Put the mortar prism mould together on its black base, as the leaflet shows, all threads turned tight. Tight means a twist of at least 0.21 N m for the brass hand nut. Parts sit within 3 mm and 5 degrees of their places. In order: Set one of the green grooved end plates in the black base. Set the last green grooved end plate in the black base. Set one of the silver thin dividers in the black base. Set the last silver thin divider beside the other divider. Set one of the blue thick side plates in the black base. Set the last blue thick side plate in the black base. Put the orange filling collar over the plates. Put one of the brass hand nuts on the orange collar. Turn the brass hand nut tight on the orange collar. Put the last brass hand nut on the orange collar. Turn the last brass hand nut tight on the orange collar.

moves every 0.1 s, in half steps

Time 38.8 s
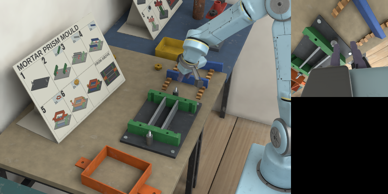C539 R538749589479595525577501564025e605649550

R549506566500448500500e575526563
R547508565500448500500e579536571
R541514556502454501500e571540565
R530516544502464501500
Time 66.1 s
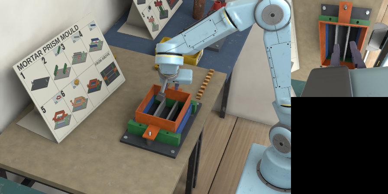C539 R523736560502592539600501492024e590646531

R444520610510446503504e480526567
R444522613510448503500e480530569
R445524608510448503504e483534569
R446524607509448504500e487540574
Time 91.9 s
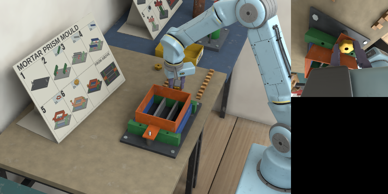C539 R529755582500600499598500520031e582654548

R499500519503610500500
R503500520501610498500
R507500517501608498500
R511500515501608498500
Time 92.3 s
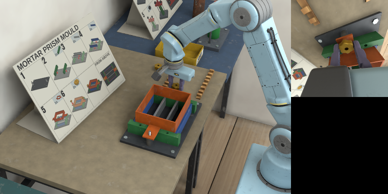C539 R529755585500600499580500440031e578655544

R514500512501610498500
R516500509501610498500
R518500506503610500500
R519498501503610500510e491496479
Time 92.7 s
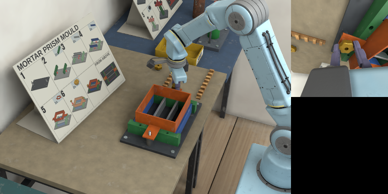C539 R532755587499600499508499400031e575654539

R514500500500580500500
R507500500500538500500
R502500501
hold
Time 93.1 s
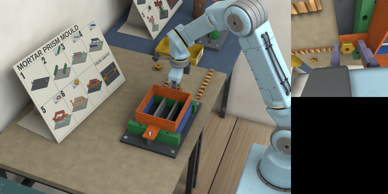C539 R534755587500600500472499404041e574654537

hold
R499500502500492500500
R492500504500452500500
R485500507500410500500
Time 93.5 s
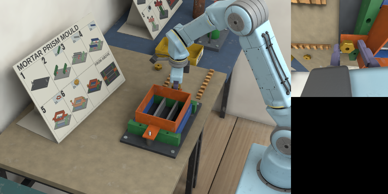C539 R532755587499600500497500400041e574654538

R482500504500394500500
R482500497498392499500
R483500490498390499500
R485502487498390499500
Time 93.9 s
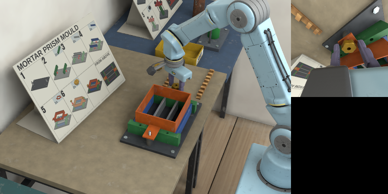C539 R529755586500600499573500431041e576655543

R489502485500390500500
R493500483500392500500e521500519
R497500480498392499500
R499500480498390499500
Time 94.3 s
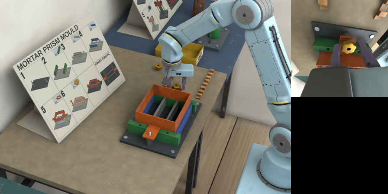C539 R527755583501600500600499498041e580655547

R502500480499392502500
R508500481499390502500
R513500485500392500500
R514500488500390500500
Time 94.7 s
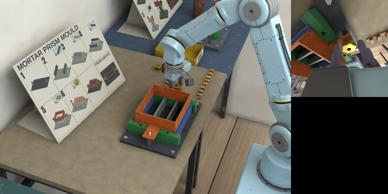C539 R529755579500600500560500580041e585654550

R519500491500390500500
R518500496500390500500e532500520
R518498498500392500500e534502524
R519500504500396500500
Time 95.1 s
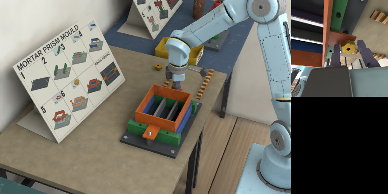C539 R533755578500600501481499598041e592654554

R518500506500396500500
R516500509497394500500
R515500513497396500500
R513500516500396500500
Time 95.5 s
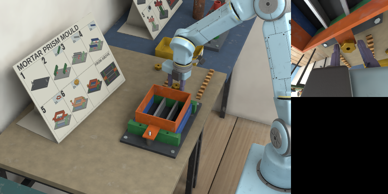C539 R537755580500600500416500555041e598656559

R508502516502396501500
R503502520499394502500
R499500519500394500500e523526543
R493500517500396500500
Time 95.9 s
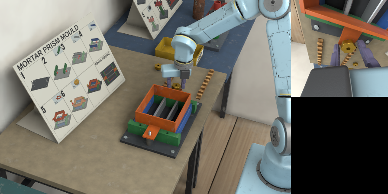C539 R537755584500600501403500477041e604660567

R492500511500420500480
R492500504500462500500
hold
R498502499
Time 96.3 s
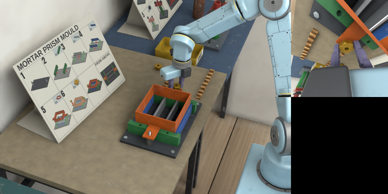C539 R536755585499600501412500452032e605662571

hold
hold
hold
hold
R502502494498544499500
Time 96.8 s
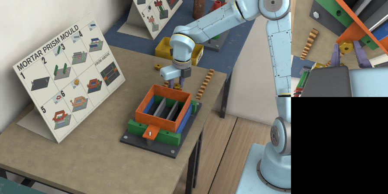C539 R536755585499600501412500452031e604662571

R504502488498586499500
R502502487500602500500
R499502484500604500500
R496502485500606500500
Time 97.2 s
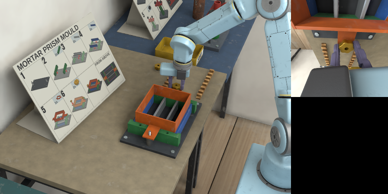C539 R537755582500600500403500522031e601658564

R492502487501604498500
R489502487501604498500e474490474
R487502491501604498500
R484502491500606500500
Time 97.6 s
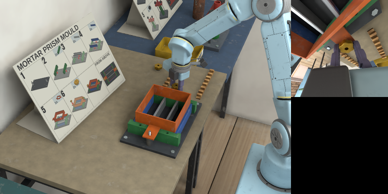C539 R535755580500600501448499585031e595655557

R482502494500610500500
R481502499500610500500
R482502502500610500500
R482502504500610500500
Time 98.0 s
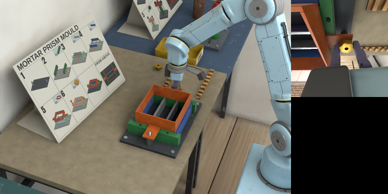C539 R532755579500600500529500596031e589654552

R484502508500610500500e474504489
R486502512501610498500e475504490
R488502514501608498500e475504487
R491502516501608498500e476502485
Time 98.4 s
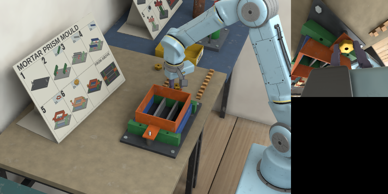C539 R529755581501600499591500542031e584654549

R496502517503610500500e478502487
R500502517503610500500
R503502517500610500500
R507502515500610500500
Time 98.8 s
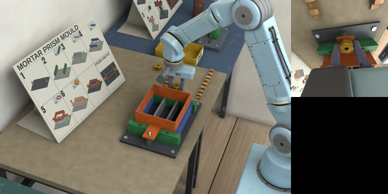C539 R529755584500600499595500470031e579655545

R510502514501608498500
R514500512501612498500
R516500509501610498500
R517500504501608498500
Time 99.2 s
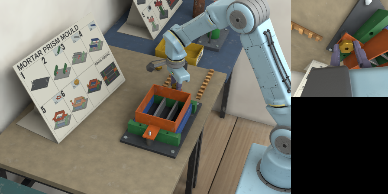C539 R531755586500600499531499405031e576655541

R519500501503610500500e491496479
R516500499503584500510
R508500499500540500500
R503500500500510500500
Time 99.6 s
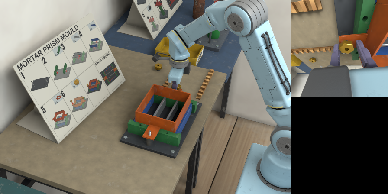C539 R534755587499600499472499404042e574654538

hold
hold
hold
hold
R492500504500452500500
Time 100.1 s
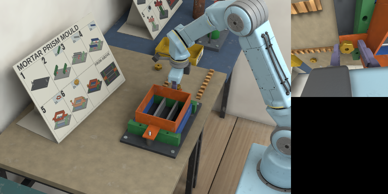C539 R534755587500600500472500404041e574654538

R484500508500406500500
R482500504498390499500
R482500497498392499500
R481500492500390500500
